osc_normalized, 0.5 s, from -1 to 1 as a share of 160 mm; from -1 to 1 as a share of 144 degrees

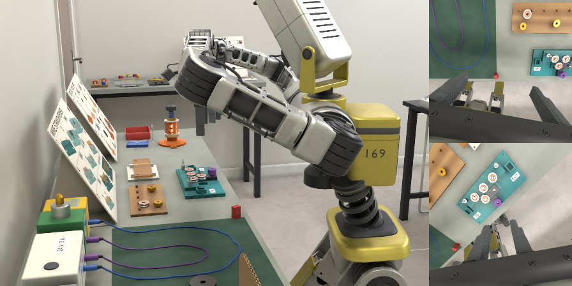R 315 -342 1032, 0 0 -100, -32 -95 0, 34. L 335 -66 1077, 0 0 -100, 0 -100 0, 110. Base. Camera 236 1266 1413, 5 -96 -28, -100 -5 -1

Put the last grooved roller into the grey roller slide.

[0.000, 0.000, 0.000, 0.000, 0.000, 0.000, 0.38, 0.049, 0.415, 0.056, 0.000, 0.000, 0.068, -1.00, 0.000, 0.000, 0.000]
